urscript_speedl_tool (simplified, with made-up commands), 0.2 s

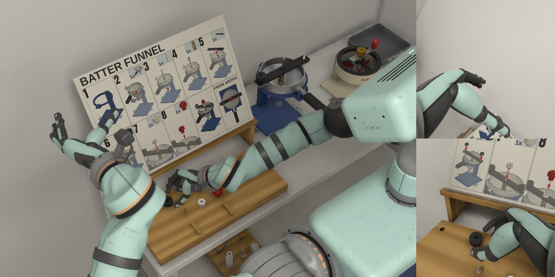R -105 1170 827, -52 81 -28, -47 0 88, 23, tips 12 15 104, 12 64 106, 5 37 62. L -213 679 645, 0 5 100, 99 -14 0, 81, tips 13 10 103, 18 -89 104, 3 -89 105. Base. Camera 1230, -1 75 66, 100 1 0

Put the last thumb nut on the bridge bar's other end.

right: speedl(in_tool([-0.001, 0.020, 0.054, 0.00, 0.00, 0.00]), a=5)
right: rq_move(182)
right: set_thumb([0.000, 0.000, 0.000])
right: set_index([0.000, 0.000, 0.000])
right: set_middle([0.000, 0.000, 0.000])
left: speedl(in_tool([0.000, 0.000, 0.000, 0.00, 0.00, 0.00]), a=5)
left: rq_move(0)
left: set_thumb([0.000, 0.000, 0.000])
left: set_index([0.000, 0.000, 0.000])
left: set_middle([0.000, 0.000, 0.000])
set_base([0.000, 0.000, 0.00])
